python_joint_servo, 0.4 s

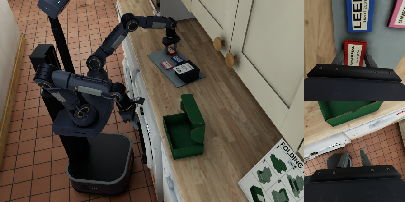R joints -49 -4 -54 107 -23 57 -4, 417 -321 133, 31 3 -95, 9 -100 0, 36. L joints 6 42 -39 61 9 72 -92, 525 486 21, 0 0 -100, -82 -57 0, 57. Torso joints 472. Base. Camera 653 -1209 1164, -12 71 -69, 99 13 -5
right.servo_j([-0.856, -0.073, -0.939, 1.860, -0.398, 0.999, -0.071])
right.gripper.move(0.036)
left.servo_j([0.105, 0.730, -0.678, 1.070, 0.151, 1.253, -1.597])
left.gripper.move(0.057)
torso.move(0.472)
base.move(0.000, 0.000, 0.000)

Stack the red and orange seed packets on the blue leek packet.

left.servo_j([0.060, 0.710, -0.680, 0.998, 0.131, 1.355, -1.539])
left.gripper.move(0.051)
